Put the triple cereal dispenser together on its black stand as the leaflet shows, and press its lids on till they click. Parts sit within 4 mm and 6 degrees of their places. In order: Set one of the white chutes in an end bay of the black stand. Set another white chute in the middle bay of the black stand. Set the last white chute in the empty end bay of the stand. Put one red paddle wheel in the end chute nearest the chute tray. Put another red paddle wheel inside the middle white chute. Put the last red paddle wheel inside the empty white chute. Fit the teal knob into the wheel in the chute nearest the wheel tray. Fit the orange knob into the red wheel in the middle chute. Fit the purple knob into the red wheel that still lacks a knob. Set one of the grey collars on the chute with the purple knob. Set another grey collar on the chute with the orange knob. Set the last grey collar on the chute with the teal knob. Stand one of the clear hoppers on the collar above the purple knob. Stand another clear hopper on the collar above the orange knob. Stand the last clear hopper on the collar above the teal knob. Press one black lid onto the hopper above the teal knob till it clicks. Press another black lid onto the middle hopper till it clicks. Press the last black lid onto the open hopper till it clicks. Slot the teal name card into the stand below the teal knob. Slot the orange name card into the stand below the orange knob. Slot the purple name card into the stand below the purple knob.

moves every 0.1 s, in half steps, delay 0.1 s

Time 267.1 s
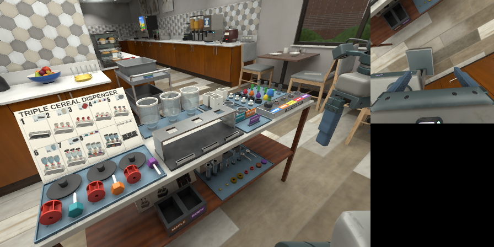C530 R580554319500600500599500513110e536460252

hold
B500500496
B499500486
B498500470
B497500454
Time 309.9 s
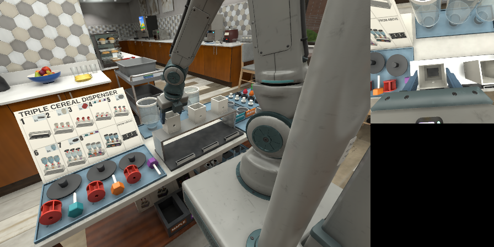C530 R480582405479592533584500554061e536462350

R500502500
hold
hold
R500502500500500500515
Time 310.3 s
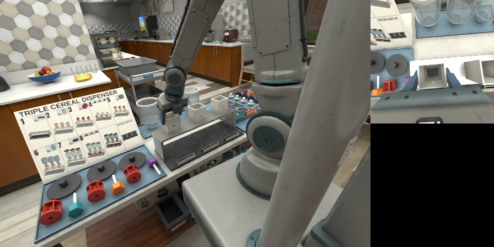C530 R480583405479592534584500554061e536462350

hold
hold
hold
hold
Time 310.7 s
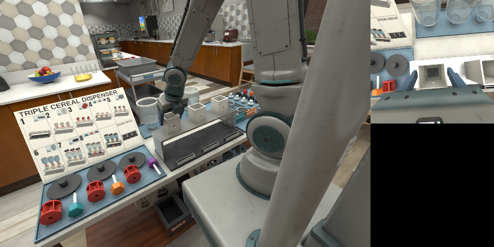C530 R480583405479592534584500554076e535462350

hold
R500476500
R500450500
R497436497
R489442486497500497500
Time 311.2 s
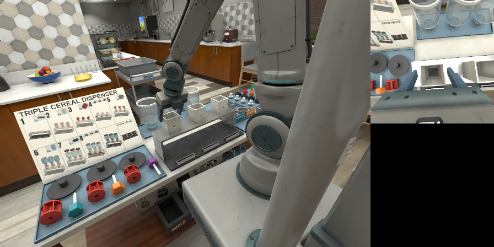C530 R480577405479592534584500554076e539461347

R466456463492500494500
R444470440485502489466
R430484421482502487500
R423494413481500485500
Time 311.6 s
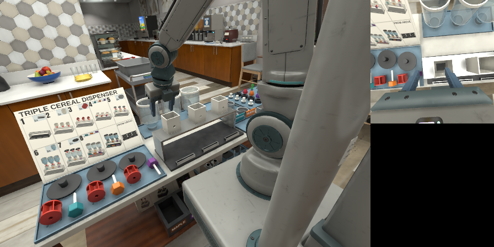C530 R472569396484595528585499553049e541460343

R422502410479500484500
R421508412478500486500
R424526416480500487500e428522544
R430544421482500487500
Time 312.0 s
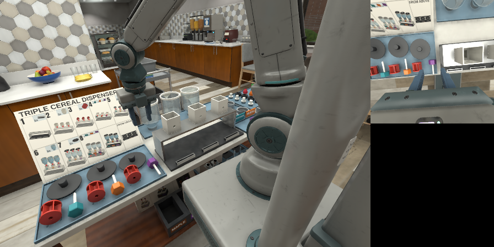C530 R456569379494599514585498553042e531462348

R442564435485502489500
R453576448488502492500
R469586462491500496500
R478590475493500497500
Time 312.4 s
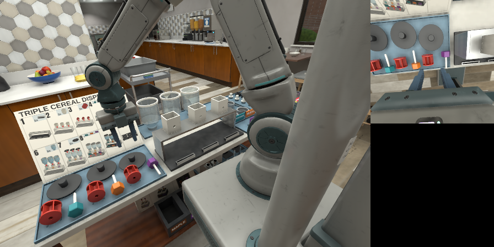C530 R445583366501600505585496553042e515469356

R489592486
R492588492498500499500
R498572495
R501550498
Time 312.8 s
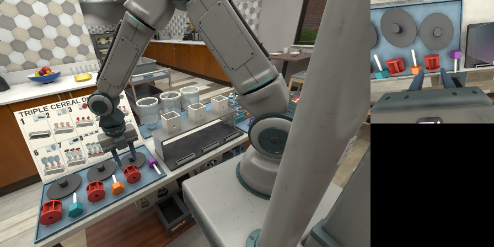C530 R443601363503600502585496553042e502477361

R500524500
R500508500
hold
hold
hold
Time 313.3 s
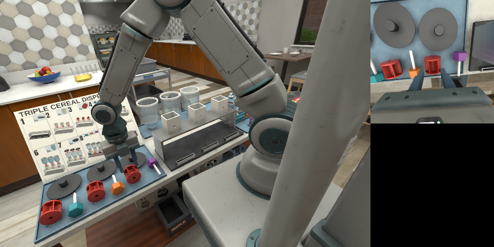C530 R443605363503600502585496553042e498480362

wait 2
R500502504496500505500
R501506507493498510500
R502512510492498512500
R501518507493498510500
R500528504
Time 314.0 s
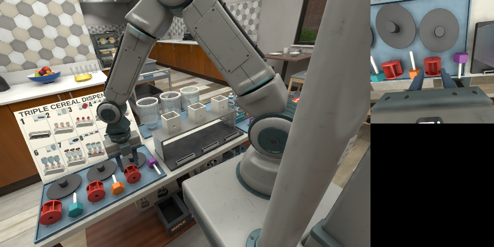C530 R443607364498600499584503554042e499480365

R501532503
R500524500
hold
hold
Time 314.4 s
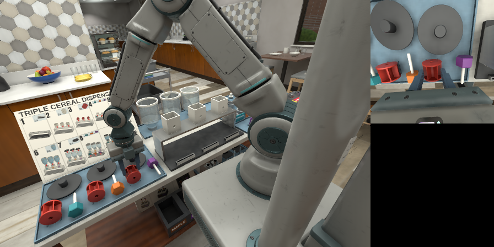C530 R443612365496600497584505554042e497483367

R500498500499500502477
hold
hold
hold
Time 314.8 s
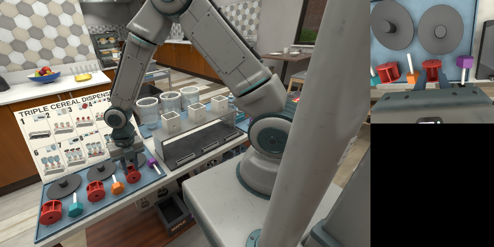C530 R443612365495600496584506554027e497483367

hold
hold
R502476501
R502448501
R504422502
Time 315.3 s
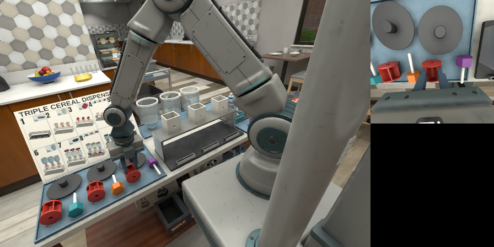C530 R443609365495600497584506554027e498482367

R505410502
R508404508
R513404510
R519408515
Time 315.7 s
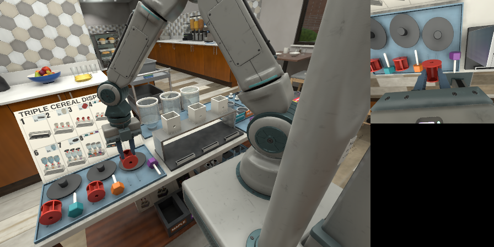C530 R444591366494600497584506554027e509474363

R526410520501500498500
R533414528
R544418535
R557424545
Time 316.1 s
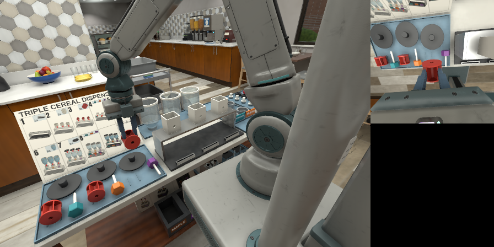C530 R449576370495600497584506554027e522467358

R570430555501500498500
R579446564
R585462571
R590478573
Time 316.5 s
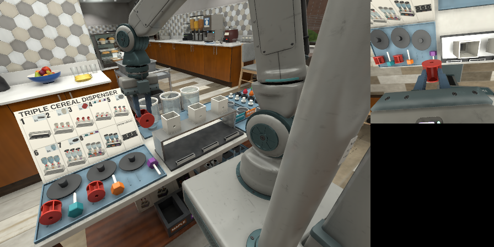C530 R464561382495600497584505554027e535462350

R592488574502500496500
R594496575
R593500576
R593500576
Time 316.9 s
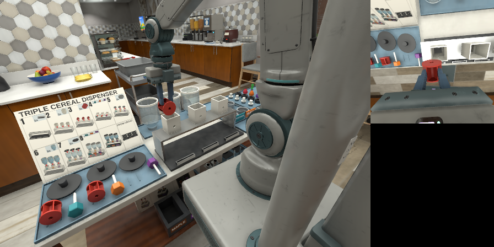C530 R480559394497600498584504554027e542460346

R594498575502500496500
R594498575
R594498575
R594500575501502498500
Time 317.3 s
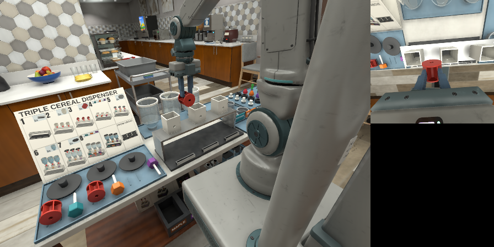C530 R501558411498600498584503554027e545460347

R592500574
R591500576503500497500
R592502574
R591504571
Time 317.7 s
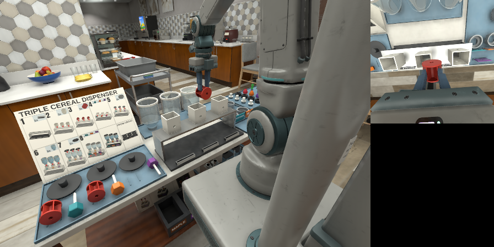C530 R520558426499600499584502554027e546461352

R584506566501500498500
R568510554
R550516540
R527522523
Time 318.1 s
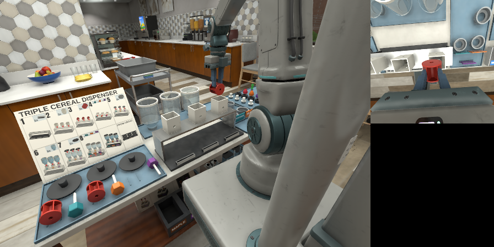C530 R536560438500600499584501554027e548462361

R509524509
R500518500
hold
hold
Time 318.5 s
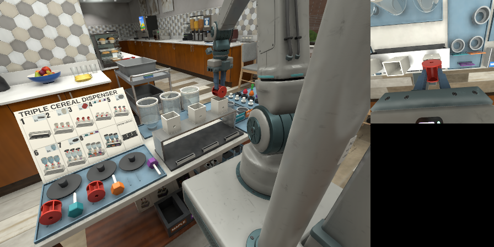C530 R538564440500600499584501554027e548464364

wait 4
R501510498501502498500
R501520494
R501530494501500498500
R501532498
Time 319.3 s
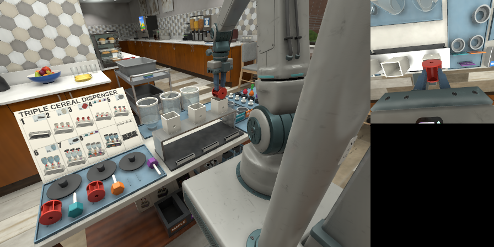C530 R538566439501600499585500553027e548464365

R500534500
R499534502
R500534500e506508520
R502536501
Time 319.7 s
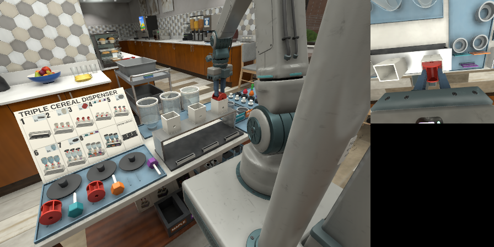C530 R538573439501600500584499553027e548465368

R502536501
R500534500
R500530500
R501526498
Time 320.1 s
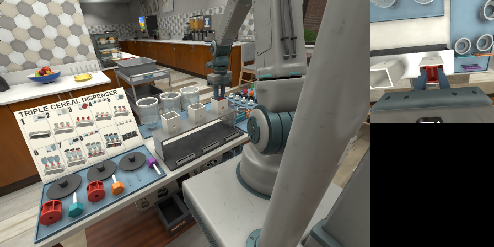C530 R538580439501600500584499554027e548467372

R500514500
R500504500
hold
hold
